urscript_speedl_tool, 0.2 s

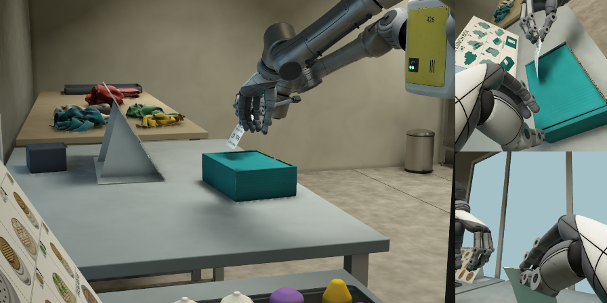R 60 202 1700, -18 44 -88, -62 -74 -24, 0, tips 17 43 134, 25 57 135, 7 55 134, -11 51 131. L 80 210 1499, 0 100 0, 52 0 -86, 24, tips 15 -31 134, 24 -70 135, 7 -71 135, -12 -71 131. Base. Camera 1182, 0 18 98, 100 0 0

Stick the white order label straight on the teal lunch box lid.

speedl(in_tool([0.050, 0.051, 0.140, 0.02, 0.19, 0.06]), a=5) # right
rq_move(255) # right
set_thumb([0.000, 0.000, 0.000]) # right
set_index([0.000, 0.000, 0.000]) # right
set_middle([0.000, 0.000, 0.000]) # right
set_ring([0.000, 0.000, 0.000]) # right
speedl(in_tool([-0.001, 0.002, 0.000, 0.00, 0.00, 0.00]), a=5) # left
rq_move(197) # left
set_thumb([0.000, 0.000, 0.000]) # left
set_index([0.000, 0.000, 0.000]) # left
set_middle([0.000, 0.000, 0.000]) # left
set_ring([0.000, 0.000, 0.000]) # left
set_base([0.000, 0.000, 0.00])
